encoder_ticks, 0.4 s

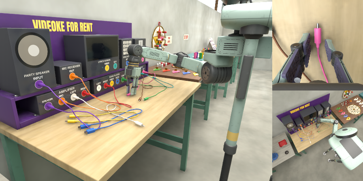R joints 50 89 -76 113 98 -94 -21, 678 82 24, 2 16 -99, 100 -10 0, 30. Torso joints 559. Base. Camera 102 976 369, 49 -82 -31, -86 -52 1
2616,3065,1183,3330,3164,974,1812,30,559,0,0,2048

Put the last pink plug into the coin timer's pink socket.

2616,3060,1178,3331,3158,976,1812,0,559,0,0,2048
